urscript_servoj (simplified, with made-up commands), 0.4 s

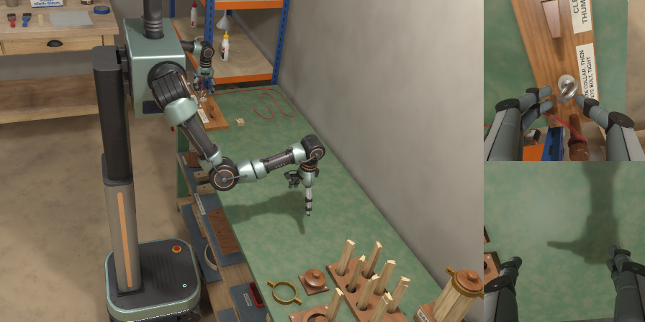R joints 25 20 86 20 -111 -92, 529 -365 142, 0 0 -100, 0 100 0, 126, tips 0 -75 146, 12 74 147, -12 74 147. L joints -12 61 85 62 -76 -15, 370 570 69, 0 0 -100, -98 18 0, 34, tips 0 26 146, 12 -26 147, -12 -26 147. Torso joints 884. Base. Camera -105 -1415 1246, 27 73 -62, 96 -28 9
right: servoj([0.4295, 0.3500, 1.4982, 0.3404, -1.9320, -1.5972])
right: rq_move(0)
right: set_thumb([0.000, -0.075, 0.146])
right: set_index([0.012, 0.074, 0.147])
right: set_middle([-0.012, 0.074, 0.147])
left: servoj([-0.2039, 1.0649, 1.4842, 1.0778, -1.3221, -0.2589])
left: rq_move(186)
left: set_thumb([0.000, 0.026, 0.146])
left: set_index([0.012, -0.026, 0.147])
left: set_middle([-0.012, -0.026, 0.147])
set_torso([0.884])
set_base([0.000, 0.000, 0.0000])

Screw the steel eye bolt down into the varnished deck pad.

right: servoj([0.4302, 0.3496, 1.4970, 0.3399, -1.9318, -1.5977])
left: servoj([-0.1166, 1.0202, 1.4319, 1.0347, -1.3787, -0.3015])
left: rq_move(178)
left: set_thumb([0.000, 0.028, 0.146])
left: set_index([0.012, -0.027, 0.147])
left: set_middle([-0.012, -0.027, 0.147])
set_base([0.000, 0.000, 0.0001])
